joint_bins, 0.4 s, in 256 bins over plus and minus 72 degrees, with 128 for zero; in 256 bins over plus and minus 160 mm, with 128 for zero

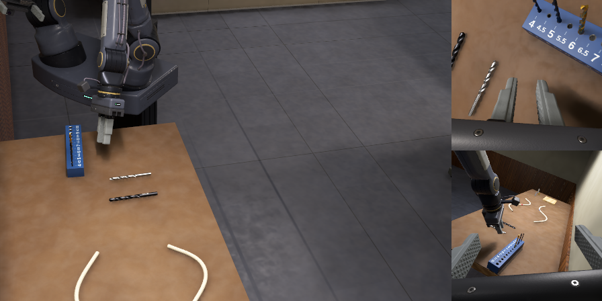R joints -14 -17 -11 141 85 50 30, 319 -50 310, 44 89 -7, 83 -38 40, 110. L joints -46 28 -71 123 38 11 100, 452 334 76, 48 17 -86, -34 -87 -36, 22. Torso joints 487. Camera 1645 1285 1158, -73 -34 -59, -47 88 7

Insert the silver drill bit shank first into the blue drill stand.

128 128 128 128 128 128 128 255 128 157 115 115 118 146 133 51 128
